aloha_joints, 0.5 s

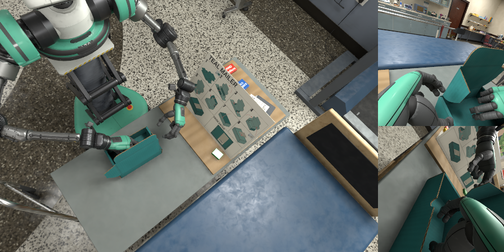R joints 59 54 -74 107 66 -35 -36, 513 -104 45, 40 -1 -91, 19 98 7, 46, tips 15 18 125, 24 79 125, 7 78 125, -10 40 66, -21 39 59. L joints 31 34 -26 96 79 -49 20, 549 66 129, -13 -79 -59, -98 21 -7, 49, tips 15 -14 124, 24 -79 125, 7 -79 125, -10 -40 66, -21 -39 60. Torso joints 239. Base. Camera 842 -185 1141, -21 32 -92, 64 76 12
[0.541, 0.591, -0.454, 1.677, 1.385, -0.856, 0.347, 0.51, 0.015, -0.014, 0.124, 0.024, -0.079, 0.125, 0.007, -0.079, 0.125, -0.010, -0.040, 0.066, -0.021, -0.039, 0.060, 1.037, 0.949, -1.294, 1.866, 1.158, -0.608, -0.621, 0.48, 0.015, 0.018, 0.125, 0.024, 0.079, 0.125, 0.007, 0.078, 0.125, -0.010, 0.040, 0.066, -0.021, 0.039, 0.059, 0.239, 0.000, 0.000, 0.000]

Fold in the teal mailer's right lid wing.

[0.823, 0.649, -0.729, 1.864, 1.145, -1.240, 0.130, 0.51, 0.015, -0.014, 0.124, 0.023, -0.078, 0.125, 0.007, -0.079, 0.125, -0.010, -0.040, 0.066, -0.021, -0.039, 0.059, 1.134, 1.143, -1.158, 1.990, 1.485, -0.898, -0.446, 0.51, 0.015, 0.015, 0.124, 0.024, 0.079, 0.125, 0.007, 0.078, 0.125, -0.010, 0.040, 0.066, -0.021, 0.039, 0.059, 0.239, 0.000, 0.000, 0.000]
